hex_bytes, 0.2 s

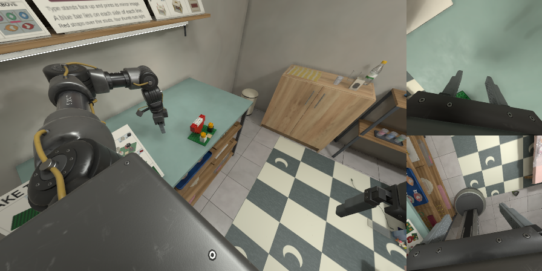R 327 294 33, 0 100 0, 77 0 -64, 110. L -221 541 555, 4 100 -1, -24 2 97, 52. Base. Head 40 47. Camera 644, 1 74 68, 100 -1 0

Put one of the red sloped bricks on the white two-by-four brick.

800800800800800800000AAB80886C80C7CD51985E800800800800800
